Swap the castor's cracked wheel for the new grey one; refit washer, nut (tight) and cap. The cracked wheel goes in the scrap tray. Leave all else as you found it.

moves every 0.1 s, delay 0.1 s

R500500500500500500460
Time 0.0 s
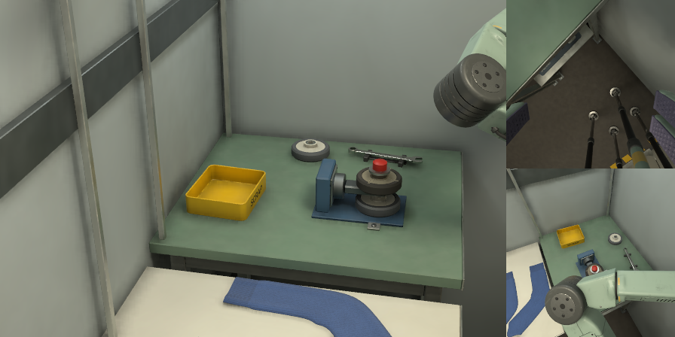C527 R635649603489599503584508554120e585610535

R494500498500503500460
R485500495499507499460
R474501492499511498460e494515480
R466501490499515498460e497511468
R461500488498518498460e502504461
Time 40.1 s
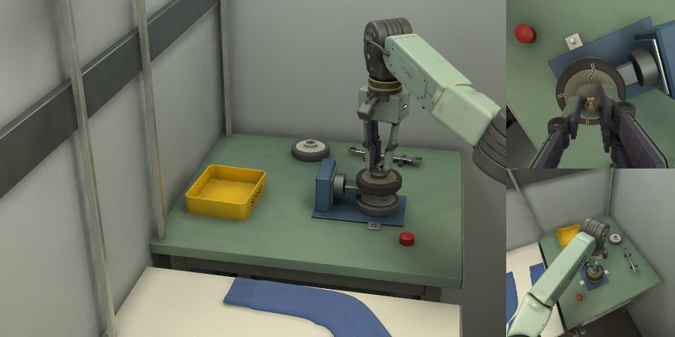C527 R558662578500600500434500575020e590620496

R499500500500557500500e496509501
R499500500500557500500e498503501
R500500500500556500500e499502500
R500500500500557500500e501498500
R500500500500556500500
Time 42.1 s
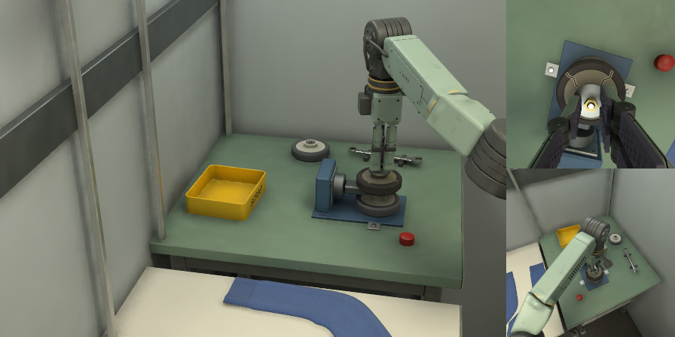C527 R558661578500600500484500401020e589623496

R500500500500535500500e501498500
hold
hold
hold
R500499499
R500499499500500500480
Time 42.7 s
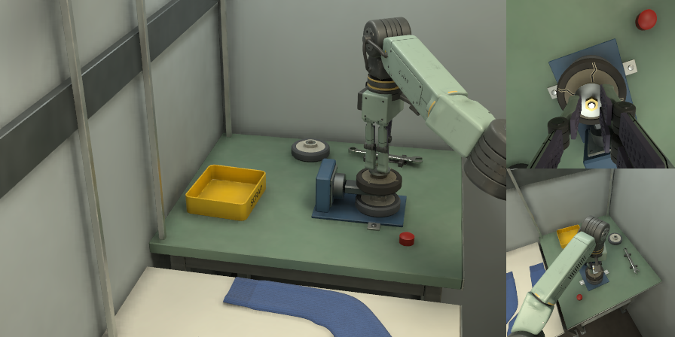C527 R558661578500600500446500416020e589622496

hold
hold
hold
hold
hold
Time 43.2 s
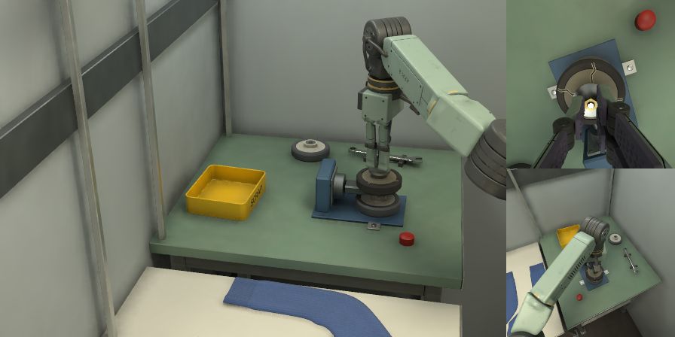C527 R558661578500600500446500416012e589622496

hold
hold
R500500500499496500500
R500500500499477500500
R500500500500456500500
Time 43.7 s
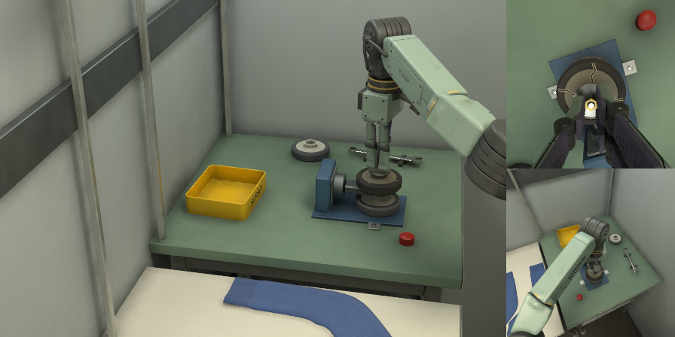C527 R558661578500600500450500413011e590621496

R500500500500445500500
R500500500499443500500
R500499500499442500500
R500499500500442500500e503492500
R500499499500442500500e502496500
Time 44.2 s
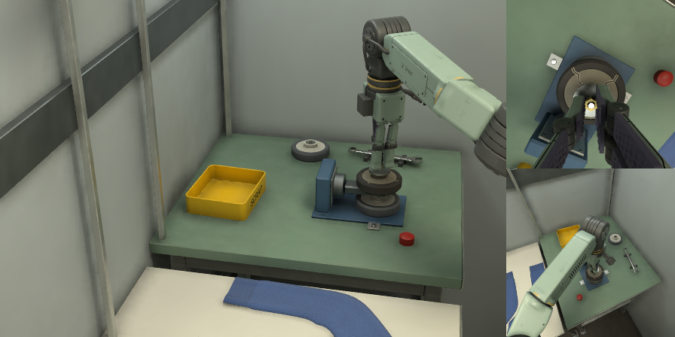C527 R557661578500600500545500411011e593614496

R500499499500443500500e499502500
R500499499500441500500
R500499500500442500500e500499500
R500498500500443500500e500500500
R500498500500442500500e499503500
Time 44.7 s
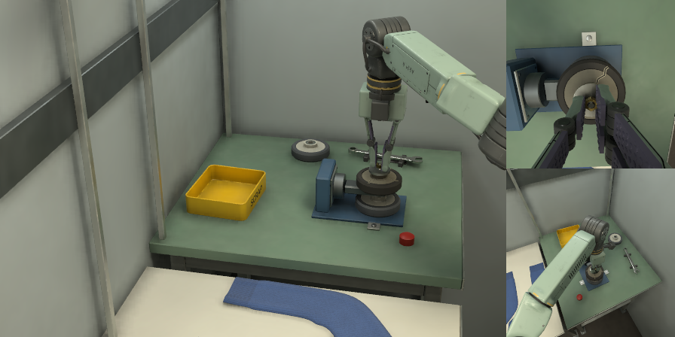C527 R557661578500600500600500492011e593613496

R500498499500441500500e501499500
R501498499500442500500e500500500
R501498500500443500500e500499500
R501498500500442499500e499501501
R501497500500442500500e500499501
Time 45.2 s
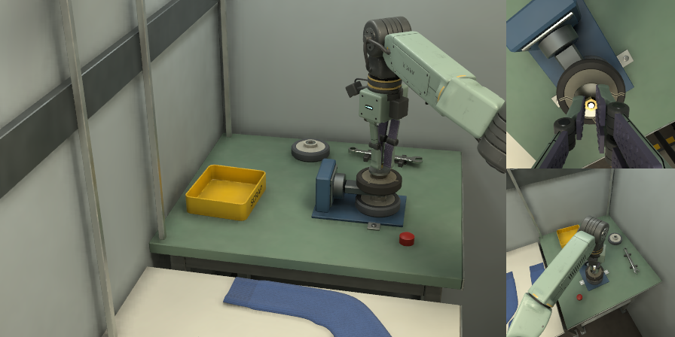C527 R557661578500600501558499582011e593614495

R501497500500443500500e500500500
R501497500500442500500e500498501
R501497500500443500500e499500501
R501497500500442500500e500499501
R501497500500442500500e502495501
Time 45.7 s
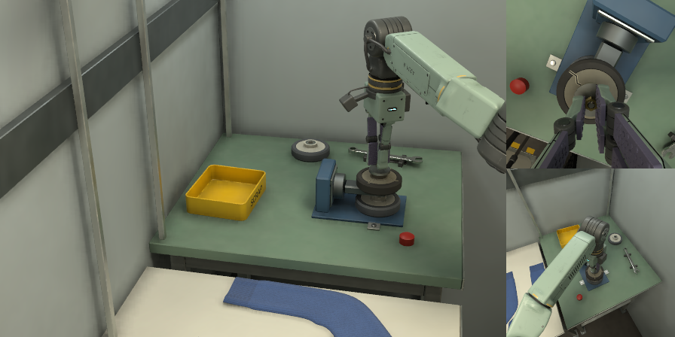C527 R558661578500600501460499592011e593614495

R500497500500442500500e501497501
R500496500500446500500
R500498500500464500500
hold
hold
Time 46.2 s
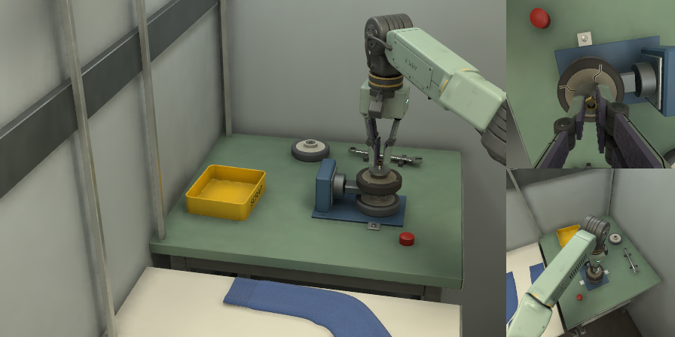C527 R558660578499600500405499532011e595610496

hold
R500491499500502500500
R500483496500504500500
R497483484500509500500e504502491
R492489469500514500500
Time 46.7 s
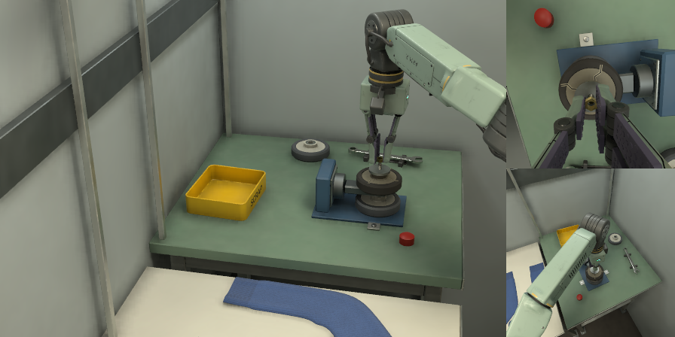C527 R558656577499600500407499536011e596610494

R489495458500517499500
R489499455500518499500
R489503456500518500500
R490506458499518500500
R492513466499518500500
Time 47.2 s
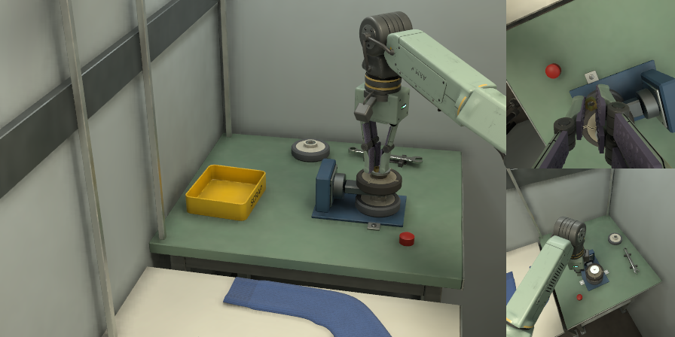C527 R552655555500600501422499563011e602617480

R494521474499518500500
R495531483500518500500
R497538490500518500500e503518488
R499542496500517501500e503511492
R500543499500517501500
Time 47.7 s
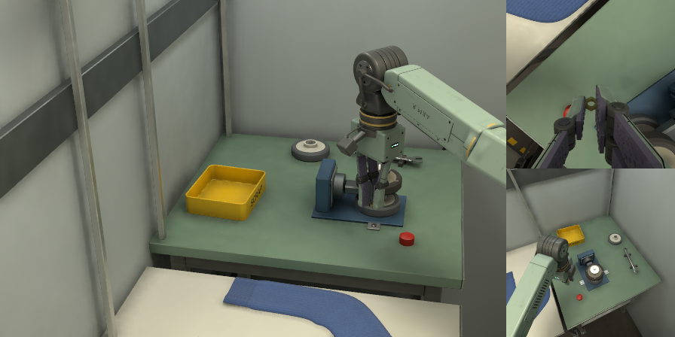C527 R550669545500600500447500585011e604625474

R500537500500514500500
R500529500500510500500
R501519500500505500500
R501513500
R500507500
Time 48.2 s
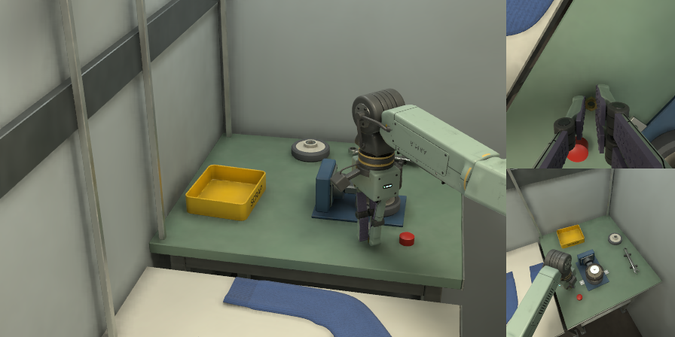C527 R550685545500600500463500593011e603632472

hold
hold
R499501500500500500513
hold
hold
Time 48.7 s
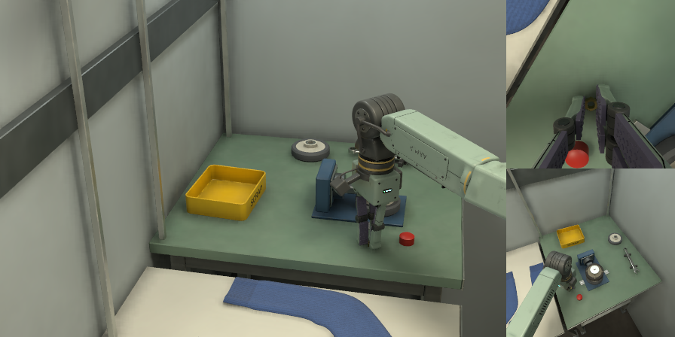C527 R550686545500600500463500593016e603632472

hold
hold
hold
R500495500500501500500
R500485500500503500500
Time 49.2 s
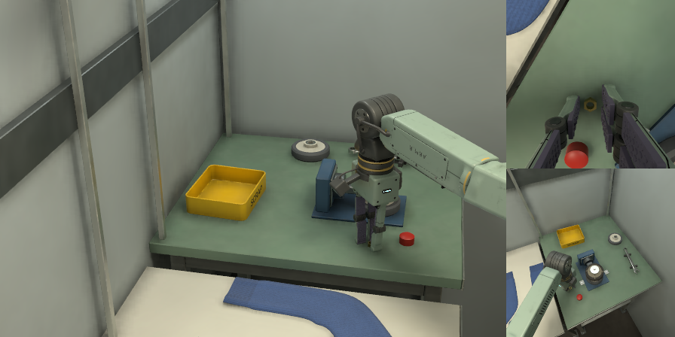C527 R550685545500600500464500593024e603632472

R500471500500507500532
R500459500500513500500
R501453503500518500500
R503454508500520500500
R504462517500520500500
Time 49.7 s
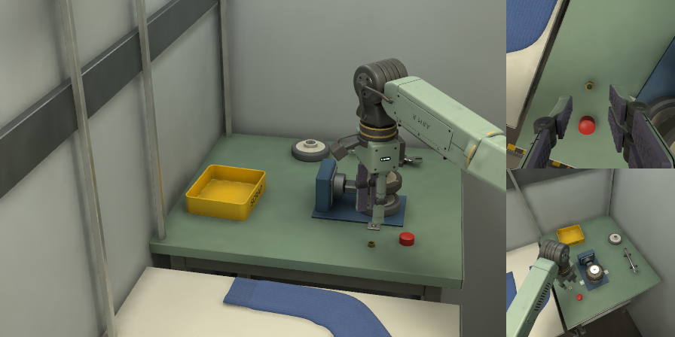C527 R550665546500600501487499599049e603624475

R506471526500520500500
R508482537500520500500
R511491546500520500500
R512497549500519500500e478499533
R511499546500517500500e480501532
